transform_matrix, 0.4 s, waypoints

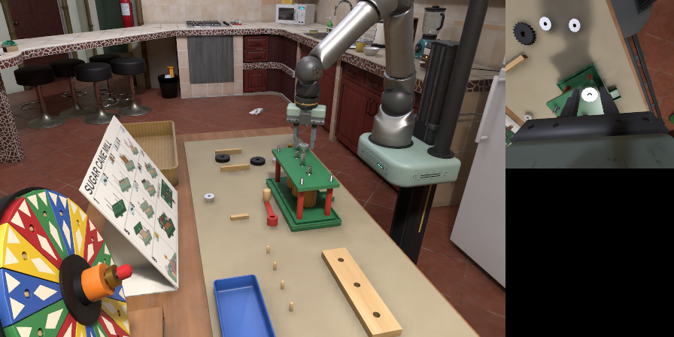R 466 187 154, -1 0 -100, -91 41 0, 38. Base. Camera 854 1173 592, -20 -87 -45, -98 22 1
matrix: -0.413 -0.911 -0.006 0.466 -0.911 0.413 -0.005 0.187 0.007 0.004 -1.000 0.154; gripper: 0.038
base: 0.000 0.000 0.000

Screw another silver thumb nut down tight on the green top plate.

matrix: -0.036 -0.999 -0.001 0.465 -0.999 0.036 -0.004 0.182 0.004 0.001 -1.000 0.224
